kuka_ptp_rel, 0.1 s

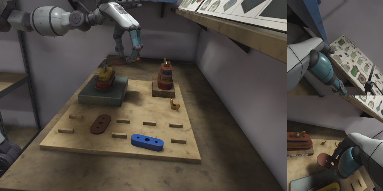R joints 99 7 -105 105 56 -105 139, 571 138 178, 2 0 -100, 79 -62 2, 29, tips 21 35 152, 30 82 153, 6 87 154. L joints -18 39 16 125 64 11 54, 534 388 321, 73 -68 8, -62 -71 -35, 119, tips 21 13 152, 30 -130 154, 6 -130 154. Torso joints 541. Camera 651 -528 350, -1 90 -43, 100 5 7

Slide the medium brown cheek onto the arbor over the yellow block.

R: PTP_REL {A1 0.55, A2 0.68, A3 -0.21, A4 2.18, A5 -1.39, A6 1.47, A7 -2.01}
R: GRIP(14.2)
L: PTP_REL {A1 0.01, A2 -0.05, A3 0.01, A4 0.04, A5 0.00, A6 -0.05, A7 -0.05}
